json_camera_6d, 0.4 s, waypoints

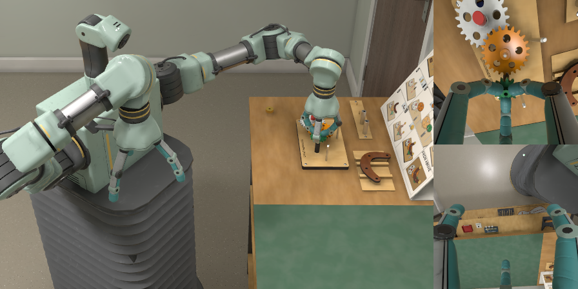R -156 60 1289, 1 78 63, 59 -51 63, 142, tips 0 -82 147, 71 41 147, -71 41 147. L 290 -22 1780, 1 78 63, 98 -14 17, 11, tips 0 13 132, 12 -6 132, -12 -7 132. Base. Camera 1163, -1 -78 -63
{"right": {"position": [-0.156, 0.060, 1.289], "rotation": [-0.805, -0.368, 0.465, 0.593, -0.508, 0.625], "gripper": 0.142, "thumb": [0.000, -0.082, 0.147], "index": [0.071, 0.041, 0.147], "middle": [-0.071, 0.041, 0.147]}, "left": {"position": [0.290, -0.022, 1.780], "rotation": [-0.219, -0.609, 0.762, 0.976, -0.141, 0.167], "gripper": 0.011, "thumb": [0.000, 0.013, 0.132], "index": [0.012, -0.006, 0.132], "middle": [-0.012, -0.007, 0.132]}, "base": [0.000, 0.000, 0.000]}

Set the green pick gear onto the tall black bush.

{"right": {"position": [-0.156, 0.060, 1.289], "rotation": [-0.805, -0.367, 0.465, 0.593, -0.509, 0.624], "gripper": 0.142, "thumb": [0.000, -0.082, 0.147], "index": [0.071, 0.041, 0.147], "middle": [-0.071, 0.041, 0.147]}, "left": {"position": [0.290, -0.011, 1.789], "rotation": [-0.219, -0.609, 0.762, 0.976, -0.141, 0.167], "gripper": 0.000, "thumb": [0.000, 0.010, 0.130], "index": [0.007, -0.004, 0.129], "middle": [-0.008, -0.005, 0.129]}, "base": [0.000, 0.000, 0.000]}
